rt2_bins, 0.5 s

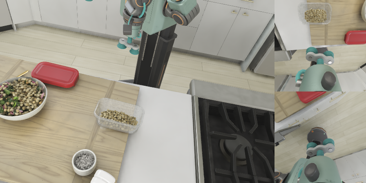R 457 -11 277, 2 2 -100, 43 -90 -1, 40. L 519 330 261, 4 -1 -100, 32 -95 3, 40. Camera 977 749 721, -55 -41 -73, -71 69 14

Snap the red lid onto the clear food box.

0 128 128 128 128 128 128 0 177 55 99 129 132 145 0
